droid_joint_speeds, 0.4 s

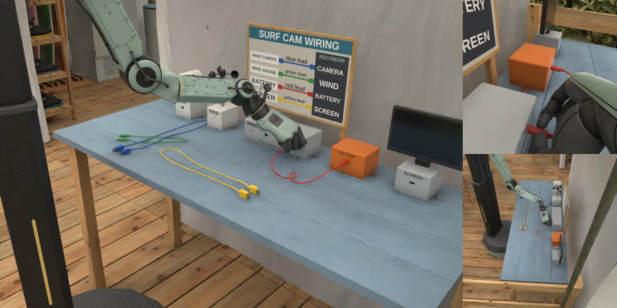R joints 1 16 62 -38 -48 101, 712 -85 840, 45 14 -88, 28 -96 -1, 0, tips 21 42 129, 24 68 132, 8 54 76, -14 52 67. Torso joints 803. Base. Camera -165 -1259 1491, 43 80 -42, 88 -48 0

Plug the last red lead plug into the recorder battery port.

[0.00, 0.00, 0.00, 0.00, 0.00, 0.00, 0.91, 0.002, -0.013, 0.000, -0.003, 0.023, -0.005, 0.000, 0.000, 0.019, 0.000, -0.010, 0.021, 0.000, 0.000, 0.000, 0.000]
